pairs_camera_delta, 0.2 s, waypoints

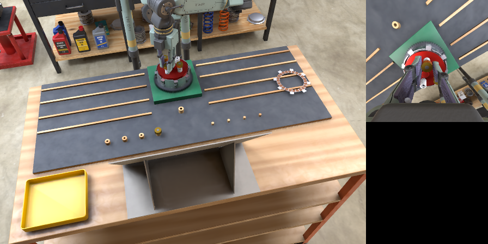R -61 -215 1160, 3 61 79, -90 -32 28, 24. Base. Camera 926, -3 -61 -79

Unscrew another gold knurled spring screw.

position x=+0 y=+1 z=+1 rotation rx=-0.3 ry=-5.5 rz=-7.1 grip=-12 | base forward=+0 left=+0 turn_left=+0.0
